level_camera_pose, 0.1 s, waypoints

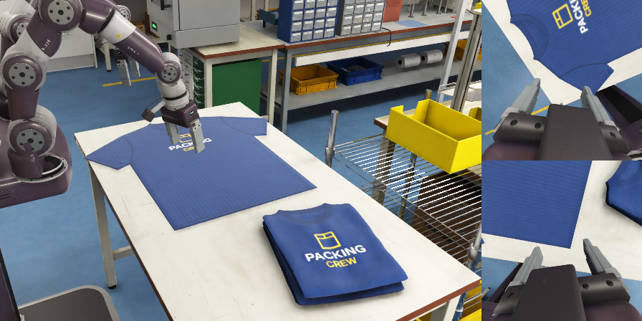R -134 604 1155, 17 98 11, 77 -6 -63, 82. L -382 595 1632, 10 99 0, -16 2 -99, 82. Base. Camera 1637, 1 49 87, 100 -2 0
R466651539517598511577494437082 L405649658510599500484502401082 B500500500

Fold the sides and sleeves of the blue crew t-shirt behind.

R468654538514598510586493449077 L404652659509600500473502404077 B500501500
